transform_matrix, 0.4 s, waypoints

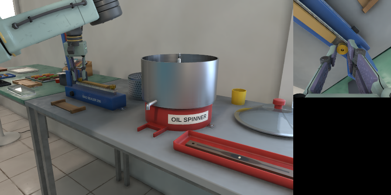R 698 267 863, 9 8 -99, -67 74 0, 22. Base. Camera 146 -601 1048, 73 63 -29, 65 -76 -2
matrix: -0.738 -0.669 0.089 0.698 -0.664 0.744 0.076 0.267 -0.117 -0.003 -0.993 0.863; gripper: 0.022
base: 0.000 0.000 0.000

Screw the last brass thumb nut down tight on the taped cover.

matrix: -0.410 -0.911 0.043 0.697 -0.905 0.413 0.104 0.267 -0.112 0.004 -0.994 0.864; gripper: 0.037
